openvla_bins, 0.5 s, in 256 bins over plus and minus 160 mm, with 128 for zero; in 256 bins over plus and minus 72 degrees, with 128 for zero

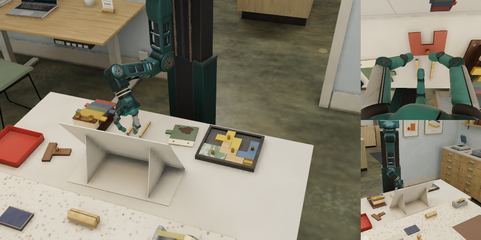R -205 33 1698, 5 78 62, -64 -46 62, 40, tips 0 -28 152, 25 14 152, -24 14 153. Base. Camera 1995, -4 -78 -62

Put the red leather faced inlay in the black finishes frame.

117 136 137 128 129 129 70 128 128 128 128 128 128 128 128 128 128 128 128
